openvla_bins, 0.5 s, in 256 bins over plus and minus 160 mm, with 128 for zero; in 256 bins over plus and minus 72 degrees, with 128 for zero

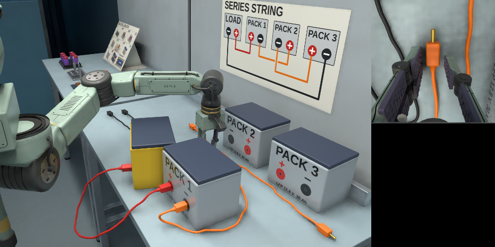R 77 89 1121, -3 87 48, 90 -19 39, 30. Base. Camera 577, 0 -91 -42

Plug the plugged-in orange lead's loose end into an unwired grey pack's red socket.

128 129 129 128 128 128 19 128 128 128
